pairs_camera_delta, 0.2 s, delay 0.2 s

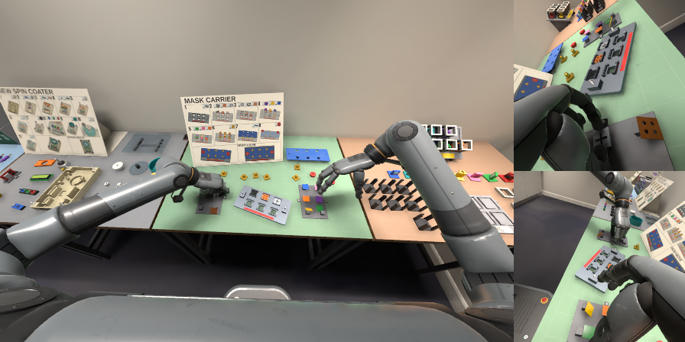R 266 67 554, -6 86 51, -97 -16 16, 96, tips 17 -13 122, 29 106 123, 6 107 125, -18 107 121. L -162 100 693, 1 61 79, -95 25 -19, 9, tips 17 -28 107, 25 -63 109, 6 -44 68, -13 -41 60. Base. Camera 618, 0 -62 -78

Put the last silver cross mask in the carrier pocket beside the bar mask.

R: position x=+0 y=+0 z=+0 thumb thumb_x=+0 thumb_y=+0 thumb_z=+0 ring ring_x=+0 ring_y=+0 ring_z=+0 | L: position x=+31 y=-5 z=-18 rotation rx=+0.0 ry=+4.7 rz=+5.8 grip=-9 thumb thumb_x=+1 thumb_y=-2 thumb_z=-1 index index_x=+0 index_y=+4 index_z=-1 middle middle_x=+0 middle_y=+0 middle_z=+0 ring ring_x=+0 ring_y=+0 ring_z=+0 | base forward=+0 left=+0 turn_left=+0.0
